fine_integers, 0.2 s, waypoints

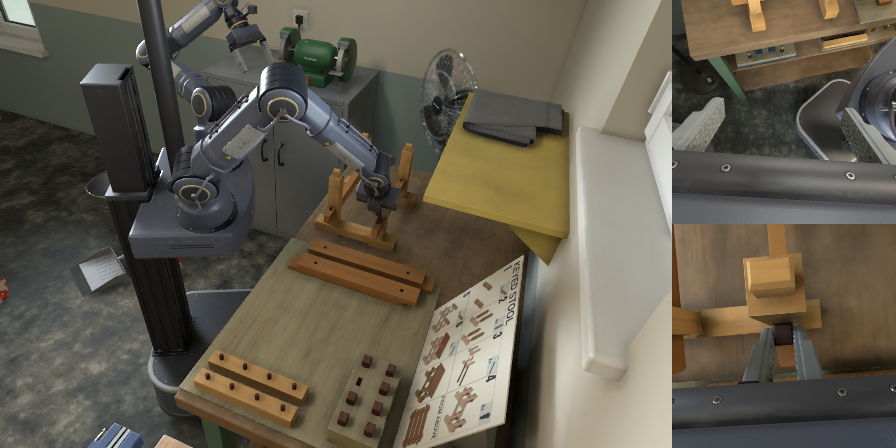R 538 -145 150, 22 41 -89, 88 -47 0, 17. L 190 382 376, 43 -44 -79, -71 -70 0, 110. Base. Camera 265 -1165 928, 11 77 -62, 99 -10 5
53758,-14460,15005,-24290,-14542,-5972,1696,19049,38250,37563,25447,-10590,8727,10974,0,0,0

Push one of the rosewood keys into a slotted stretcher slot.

53838,-14396,13645,-24301,-14534,-5983,0,19048,38243,37563,25449,-10593,8726,10974,0,-1,0
